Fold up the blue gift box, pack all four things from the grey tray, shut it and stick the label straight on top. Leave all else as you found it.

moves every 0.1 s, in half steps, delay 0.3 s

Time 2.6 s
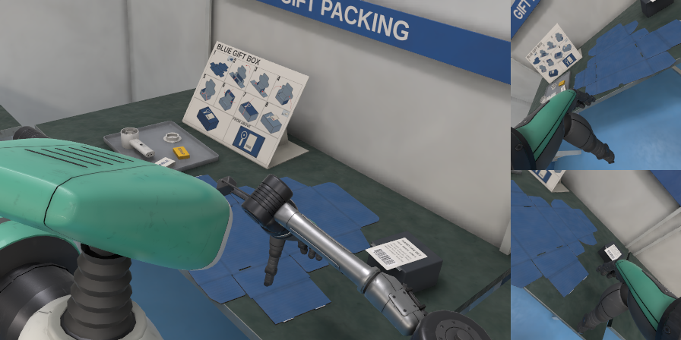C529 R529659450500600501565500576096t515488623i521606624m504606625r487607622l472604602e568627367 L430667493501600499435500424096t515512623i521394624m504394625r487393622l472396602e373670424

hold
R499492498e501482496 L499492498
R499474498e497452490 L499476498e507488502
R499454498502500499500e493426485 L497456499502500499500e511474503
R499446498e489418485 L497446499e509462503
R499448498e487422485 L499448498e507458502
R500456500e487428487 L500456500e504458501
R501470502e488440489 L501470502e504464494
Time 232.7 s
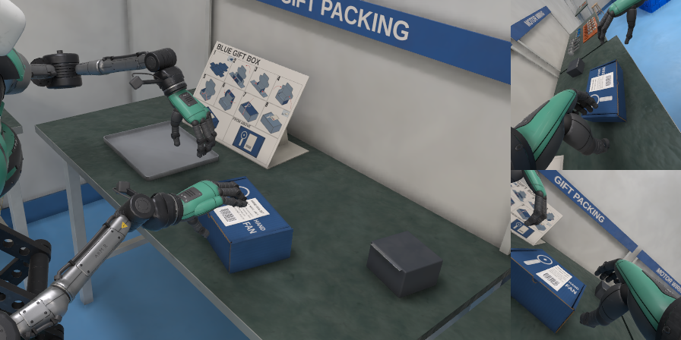C529 R495660488548579539561438550079t515500624i521594625m504594625r487594622l473594607e420646381 L472657555500600500420500560064t515493624i521414625m504414625r488413622l472412609e382632608

R496498499
hold
L498500501
hold
hold
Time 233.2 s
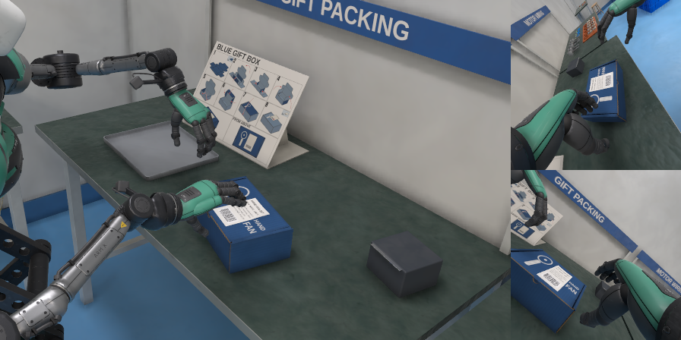C529 R495660488548579539561438550079t515500624i521594625m504594625r487594622l473594607e420646381 L472657555500600500420500560064t515493624i521414625m504414625r488413622l472412609e382632608

hold
hold
hold
hold
hold
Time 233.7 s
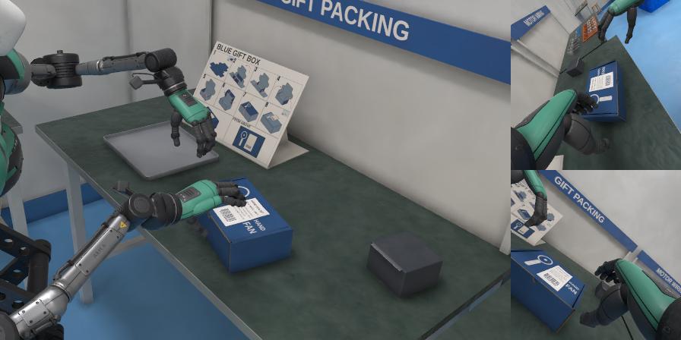C529 R495660488548579539561438550079t515500624i521594625m504594625r487594622l473594607e420646380 L472657555500600500420500560064t515493624i521414625m504414625r488413622l472412609e382632609

hold
hold
hold
hold
hold
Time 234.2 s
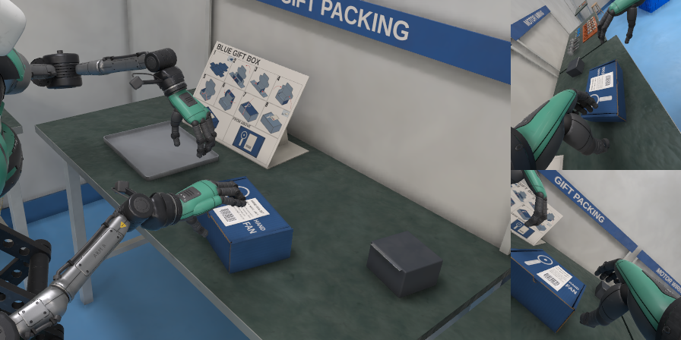C529 R495660488548579539561438550079t515500624i521594625m504594625r487594622l473594607e420646380 L472657555500600500420500560064t515493624i521414625m504414625r488413622l472412609e382632609

done
